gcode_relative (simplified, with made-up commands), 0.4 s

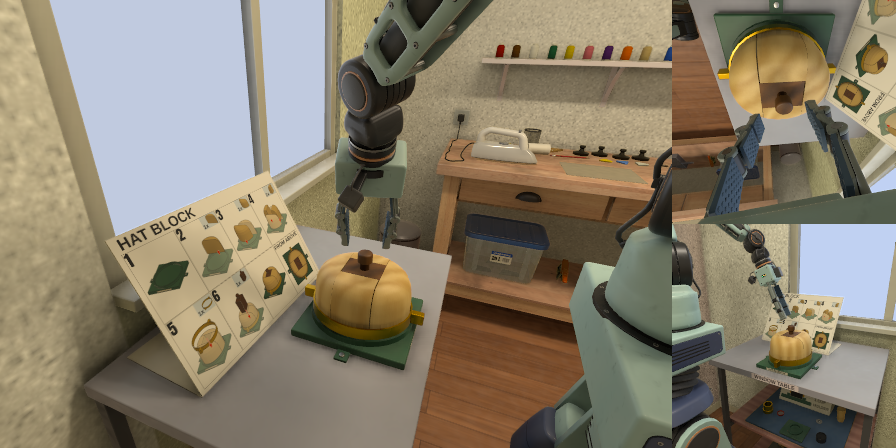R 423 -84 212, 13 -39 -91, 95 30 1, 59. Base. Camera 249 442 496, 36 -83 -43, -91 -41 2

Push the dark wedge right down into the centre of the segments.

G91 G1 X-3.7 Y10.6 Z23.2
